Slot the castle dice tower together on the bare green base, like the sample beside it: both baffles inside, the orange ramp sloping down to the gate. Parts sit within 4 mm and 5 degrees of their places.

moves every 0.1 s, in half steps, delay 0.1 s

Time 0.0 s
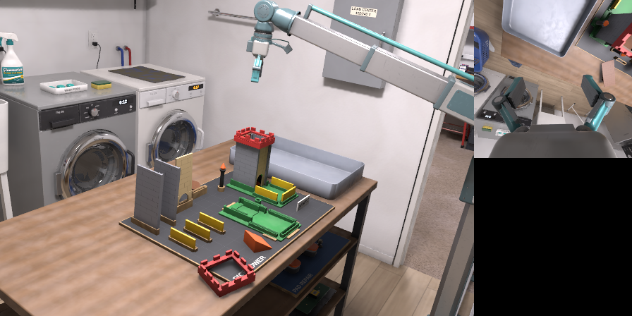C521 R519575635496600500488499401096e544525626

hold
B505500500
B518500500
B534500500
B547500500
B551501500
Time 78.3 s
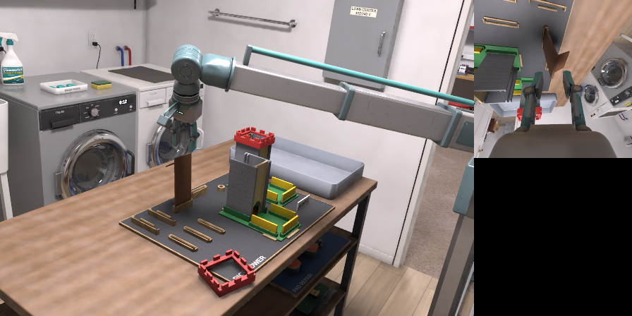C521 R471599525502596528409490541035e495548511

R498508504494522485500
hold
hold
hold
hold
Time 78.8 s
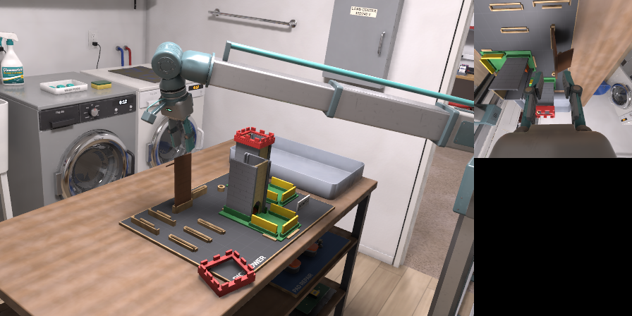C521 R471600525518596521418503557035e485549515

R504518504
R507534509
R509546511
R507544511
R505530507
hold
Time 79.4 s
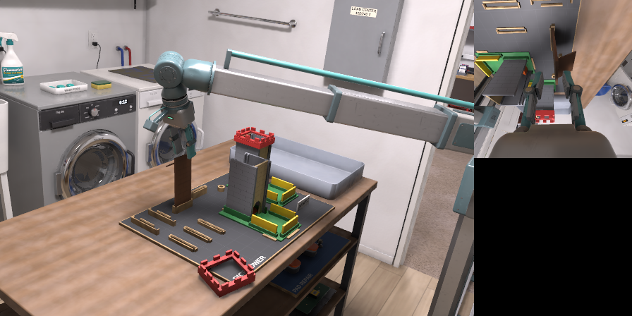C521 R472606527518596521418503557035e486554517

hold
R500500500500502500465
hold
hold
hold
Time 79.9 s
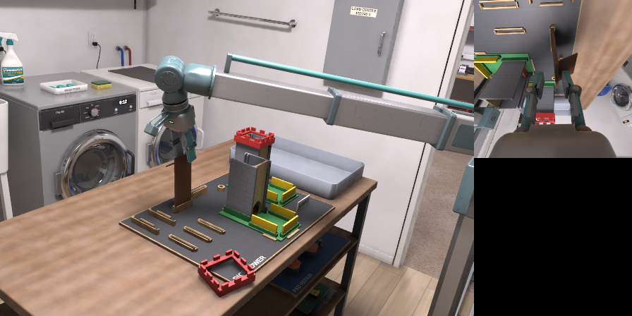C521 R472608527518596521418503557028e487556517

hold
hold
hold
hold
R500482500
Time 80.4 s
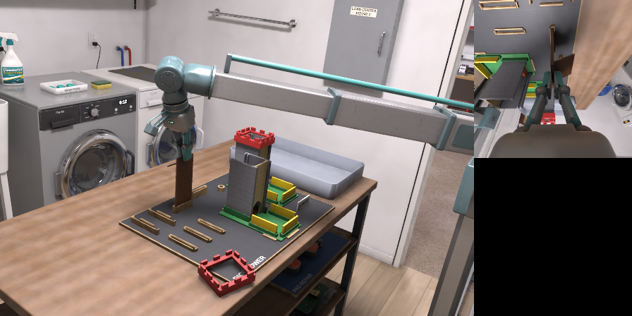C521 R472608527518596521418503557004e487556517

R500464502
R502444502502506502500
R506436503501516506500
R516436504501538512500
R526438505500558518500
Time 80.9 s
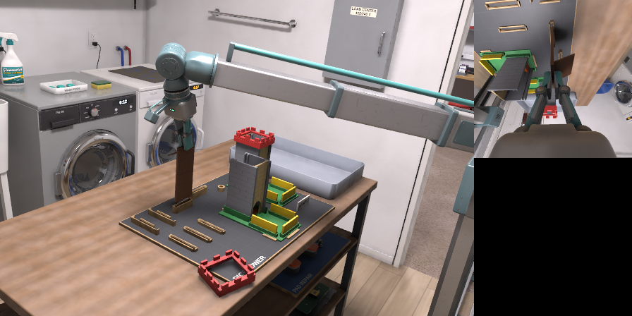C521 R473599528517596520421501562004e487549517

R534446506502574520500
R534454504500580520500
R534458504500582520500
R534462504498582520500
R536464506498582518500
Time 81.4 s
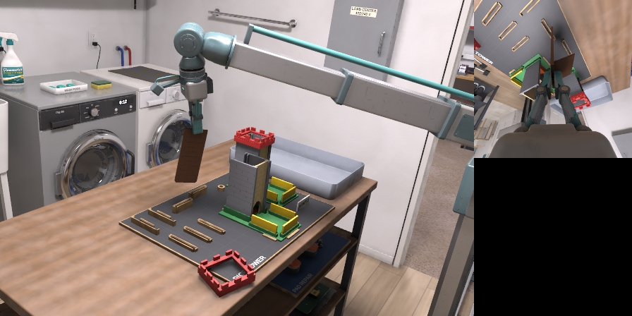C521 R479588529512599512466492594004e496538522

R536466506496582516500
R536468506495584513500
R536468506493584513500
R536466506493584513500
R536468506491584511500
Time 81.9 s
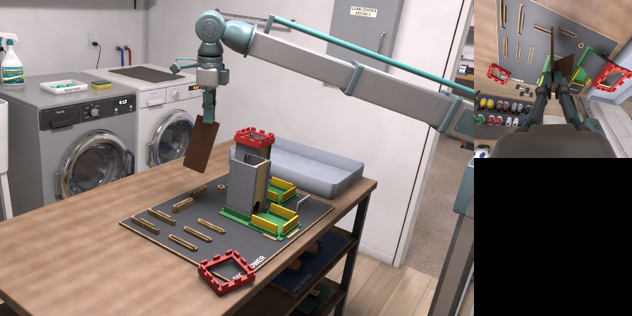C521 R487581530505600504528495596004e507531528

R534470506491584509500
R534470506489584507500
R536468506487584507500
R536468506487584505500
R536470506486584502500
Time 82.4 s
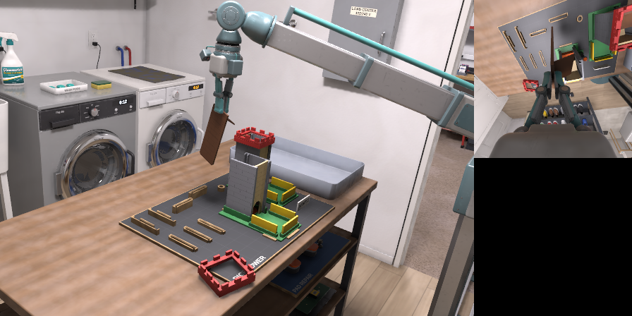C521 R495574531498600495579505561004e518525533

R536470504484584502500
R536470504484584500500
R536470506482582500500
R536472506482582498500
R536474506480582496500
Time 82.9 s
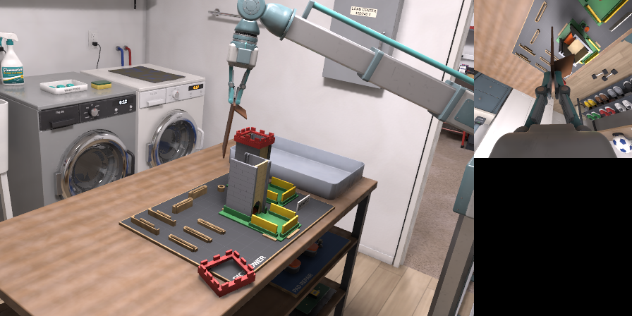C521 R502568532491599486600509503004e530520538

R534476504481580494500
R532482505481574494500
R526492505483560494500
R520500504486546496500
R512502501492528497500
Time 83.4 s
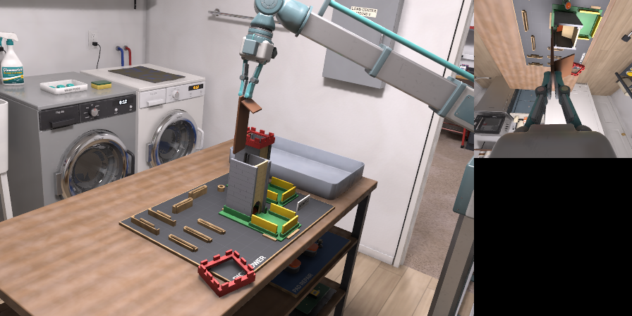C521 R509564533486597479587502450004e540517543

hold
hold
R500500500
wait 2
R498506500
R498512498
R498512498
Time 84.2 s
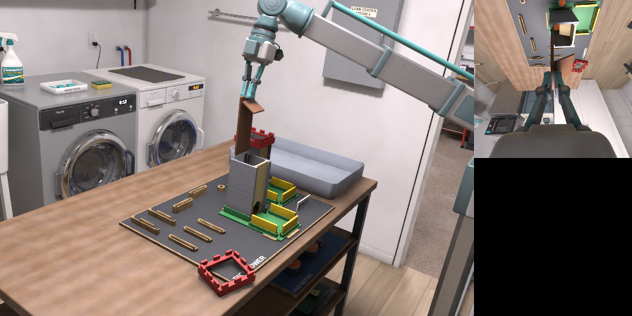C521 R510564533485596478582500443004e542518544

hold
hold
hold
R500506500
R500514500
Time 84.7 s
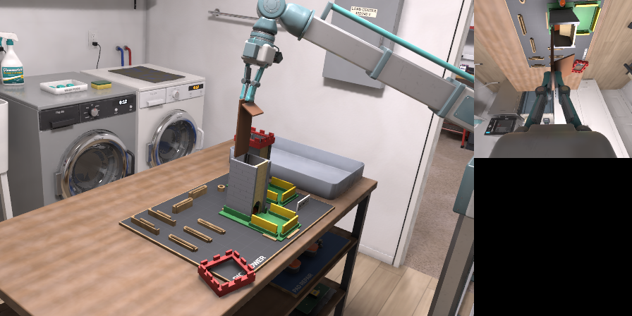C521 R510566533485596478582500443004e542519544

R500520500
R500520500
R500514500
hold
hold
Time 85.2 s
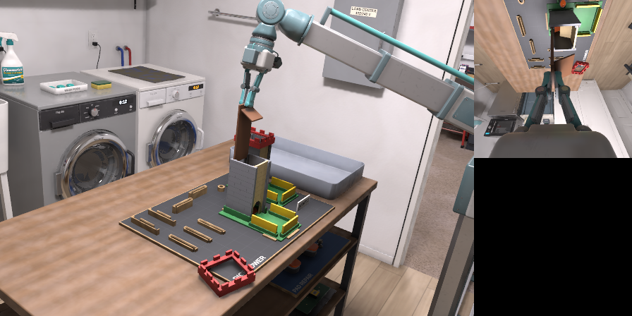C521 R510569533485596478582500443004e542523544

hold
R500520500
R500542500
R500566500
R500576500
R500584502
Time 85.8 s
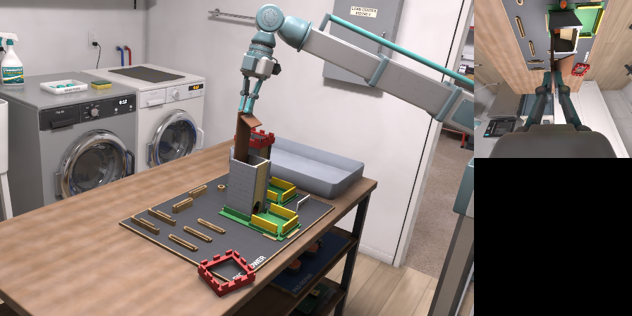C521 R510575533485596478582500443004e542528544

R500588502
R500590500
R500590500
R500584500
R500576500
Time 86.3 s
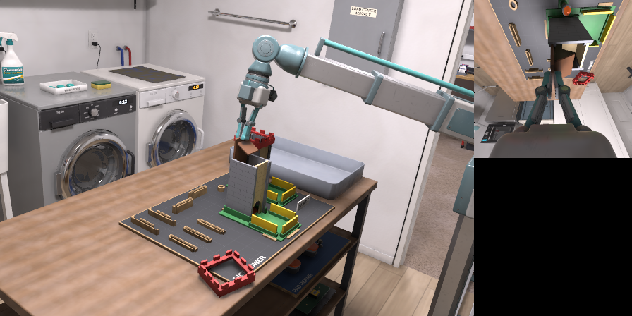C521 R510594533485596478582500443004e543545544

R500558500
R500542500
R502524500
hold
hold
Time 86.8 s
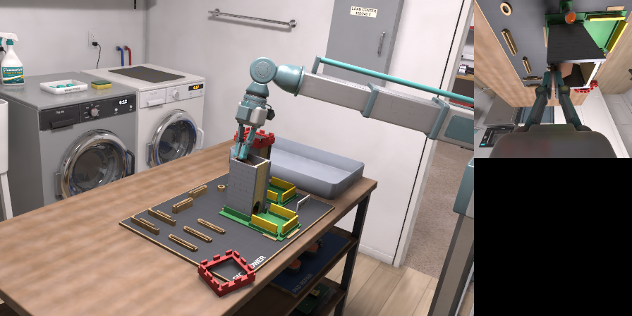C521 R510607533485596478582500443004e543555544

hold
R498504500500500500515
hold
hold
R500500500
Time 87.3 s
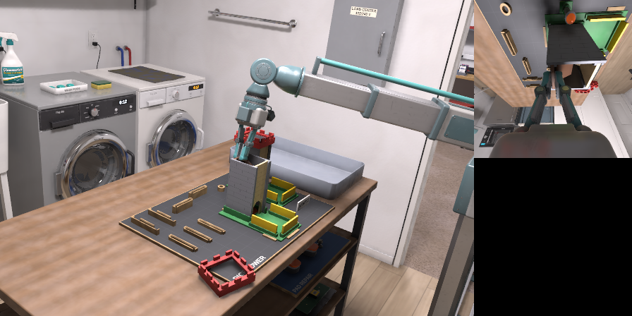C521 R510607533484596478582500443011e543556544

hold
hold
hold
R504476504
R507450507500498500504
R508422497502486504500
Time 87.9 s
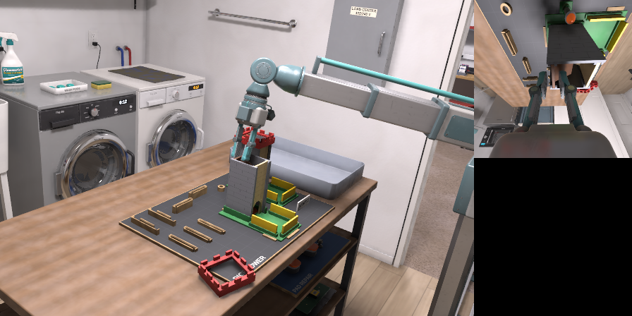C521 R510605534484596478582500443021e543555544

R510414481505468509509
R507436456510448517500
R506468440512434521508
R504500428516426524500
R502518424516422524508
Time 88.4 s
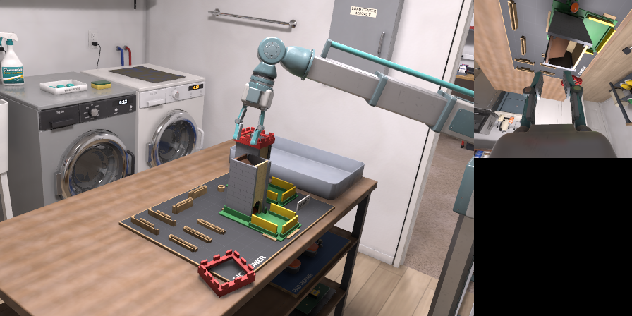C521 R512592527481596478595512471038e546543539

R500526422517422526500
R500528422517422526508
R500526422517422526500
R500526422519422526508
R500526422521424524500
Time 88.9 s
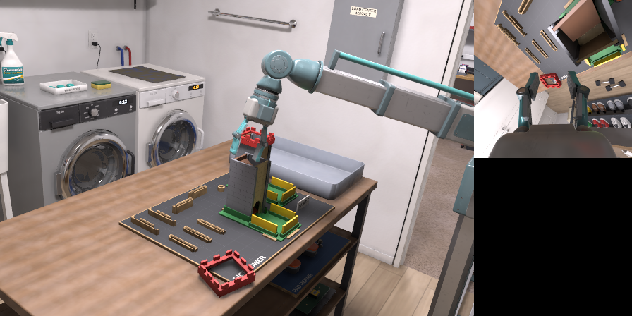C521 R512597510476595478590530530053e549548525

R502526422521424524508
R502526422521424524500
R502526422521424524508
R500526422523424527500
R500526422525424527508
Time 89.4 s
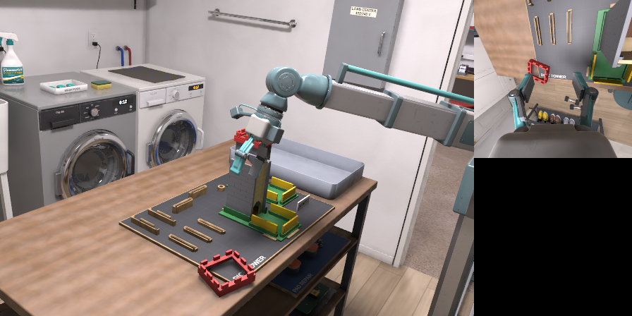C521 R512603493471593478552534578070e553554510

R500526422525424525500
R502526422527424525508
R500526422527424525500
R502526422527424525508
R500530424529426525500
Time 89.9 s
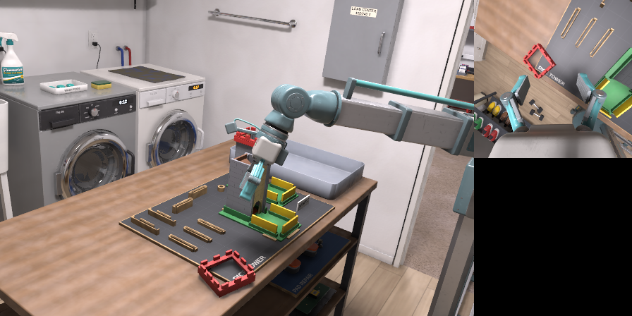C521 R512609476465591479495521598085e556560495

R500536422529426525508
R497558421530430523500
R492580427528436521500
R488606444518454516500
R484616466509474509500
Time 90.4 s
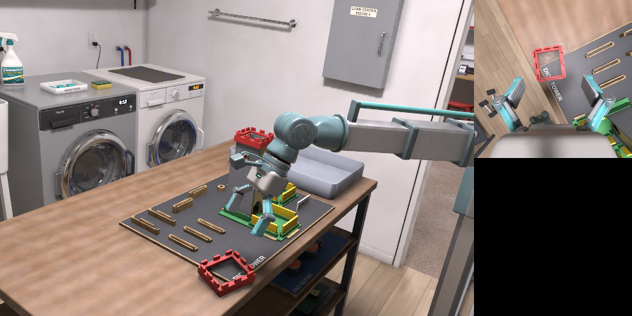C521 R512621459461590479445495583096e558569480

R486604484
R489580493
R494546495
R498520498
hold
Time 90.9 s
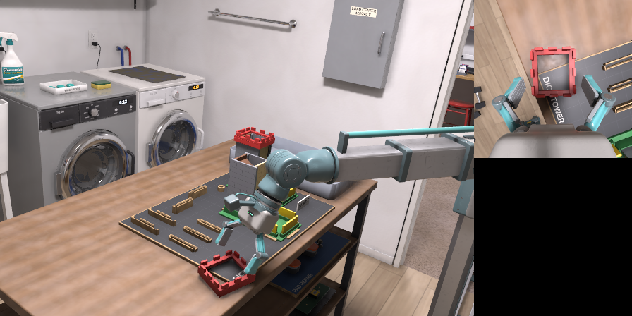C521 R509639456460589478439492579096e555587477

hold
hold
R492516497
R485532494502500500500
R479542492
R481540490
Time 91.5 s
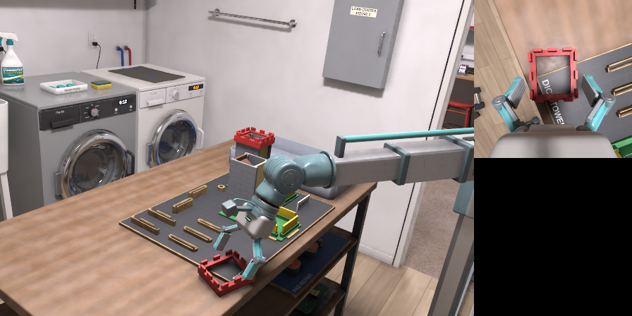C521 R508642455460589478439492579096e554589476

R487528493
hold
hold
R500500502500500500460
R500498502500500500460
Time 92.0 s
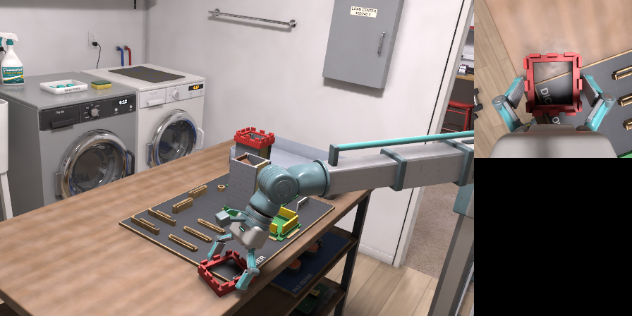C521 R505647454460589479439491579096e552594474

R500500500500500500460
R500500500500500500460
R500500500500500500490
R500500500500500500490
R500500500500500500490
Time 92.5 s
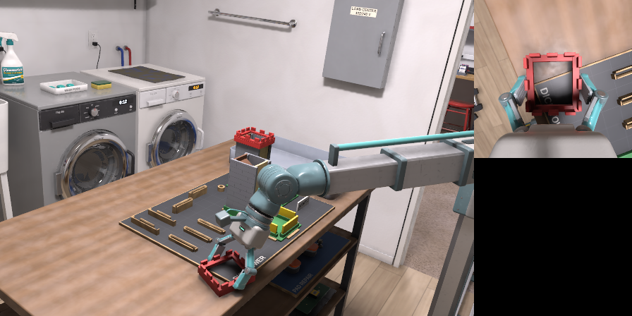C521 R505647454460589479439491579085e552594475

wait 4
R500476500
R502448504500502500500
R502408514500508498500
R505384531500516498500
R508372557498528496500
R511374580499540494500
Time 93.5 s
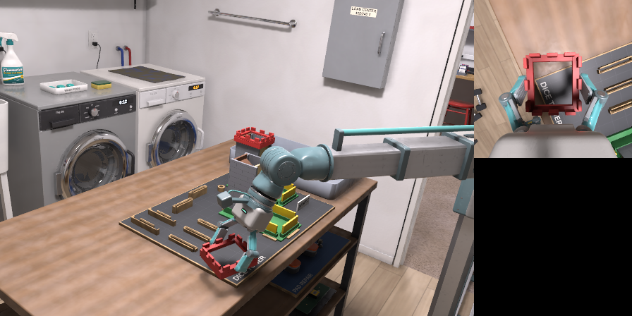C521 R506634456460589480442492581085e552583476

R515386604499550494500
R517400621501558494500
R520416633500566498500
R521426641500570500500
R520434645500572504500
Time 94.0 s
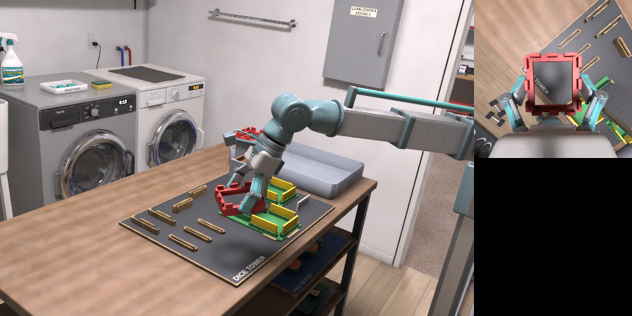C521 R509610478459591495475494597085e556561488

R520438647499572506500
R522444649499572508500
R522452649499572512500
R521478643498570514500
R518506631500564516500
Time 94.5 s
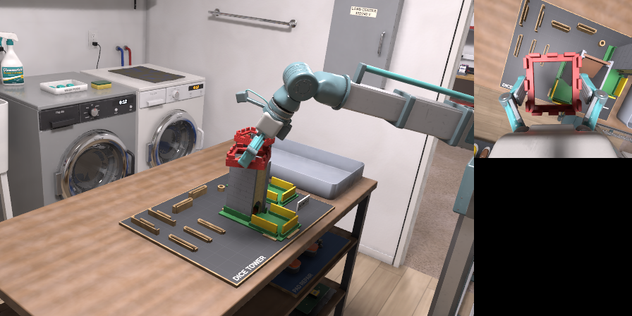C521 R513597510458589516529496596085e562551505

R514532594501546512500
R508544553501526508500
R504536521
hold
R500506500
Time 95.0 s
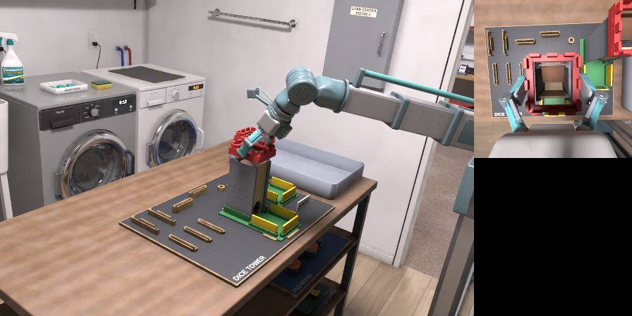C521 R516602529458586530557500582085e565557515

hold
hold
R500512500
R500522500500498500500
R500532500
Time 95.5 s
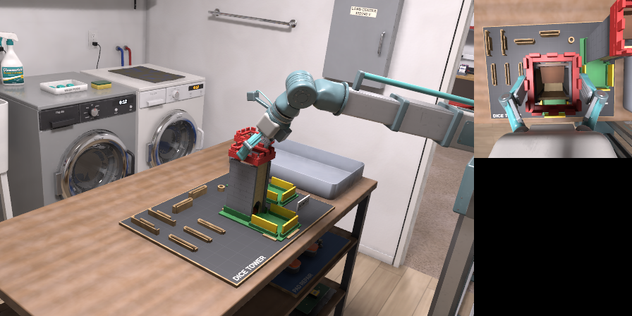C521 R516603529458586530557500582085e565558515

R500530500
R500520498
hold
R500504500
R500502500
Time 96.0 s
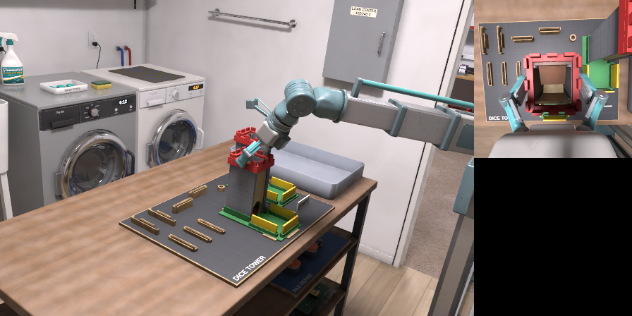C521 R516608529458586529556500583085e565562515

hold
hold
R500502500500500500510
hold
hold
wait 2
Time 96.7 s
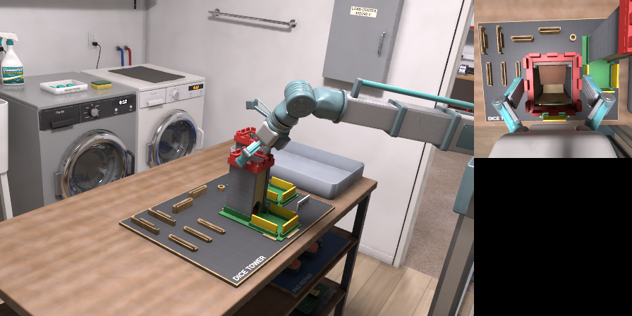C521 R516608529458586529556500583096e565563515

hold
R509480493
R520456486
R536424484
R552406488
R576428500
R595464512
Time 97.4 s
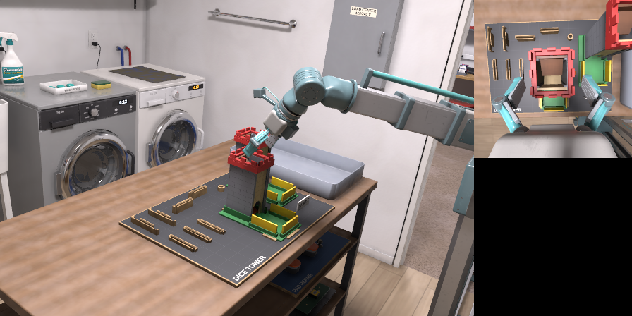C521 R521598527457586529556500583096e570554513

R593488516
R573494514
R541492509
R518496504
hold
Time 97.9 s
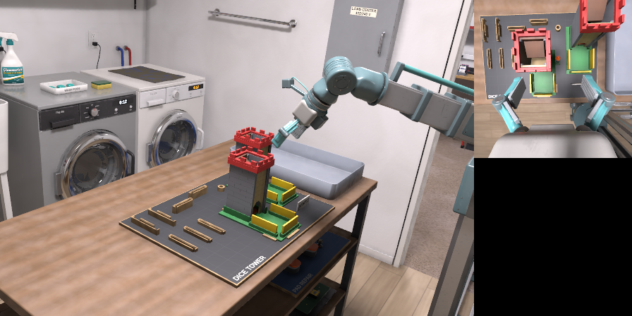C521 R538592529457586529556500583096e586550515

hold
hold
hold
hold
hold
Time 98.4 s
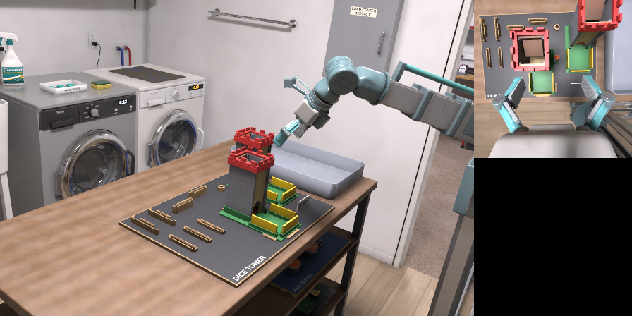C521 R538592529458586529556500583096e587549515

hold
hold
hold
hold
hold
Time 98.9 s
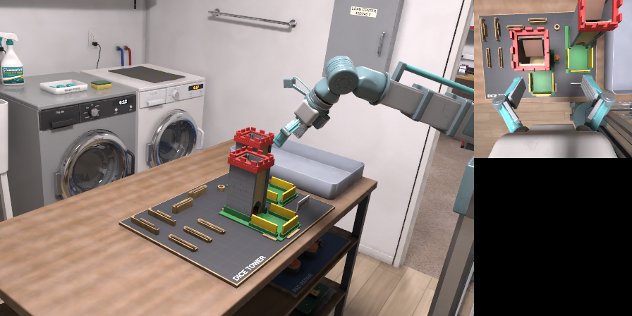C521 R538592529458586529556500583096e587549515

done
